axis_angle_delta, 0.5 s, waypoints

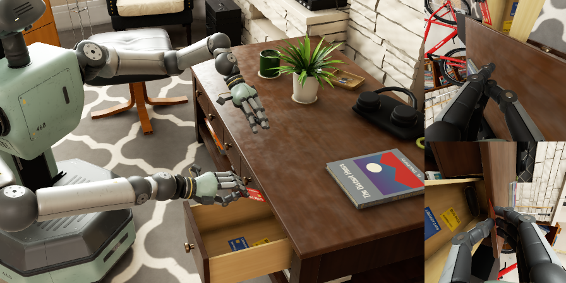R 722 90 210, 66 67 -34, 24 25 94, 0, tips 0 -10 144, 23 6 146, 0 6 147, -23 6 147. L 666 334 271, 68 -41 -61, -52 31 -79, 0, tips 0 -24 136, 23 -9 155, 0 -32 156, -23 -9 156. Camera 1118 -748 1055, -40 70 -59, 88 48 -3

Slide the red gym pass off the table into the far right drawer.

right position: 1.4 -4.1 -0.1; rotation: -0.71 0.71 -0.02 21.7; thumb: 0.0 0.3 -0.1; index: 0.0 -0.3 -0.1; middle: 0.0 -0.2 -0.1; ring: 0.0 -0.2 -0.1
left position: 0.0 0.0 -0.1; rotation: 0.90 0.36 0.25 0.1; thumb: 0.0 -0.7 -0.6; index: 0.0 -0.1 0.0; middle: 0.0 1.3 -0.1; ring: 0.0 0.1 0.0
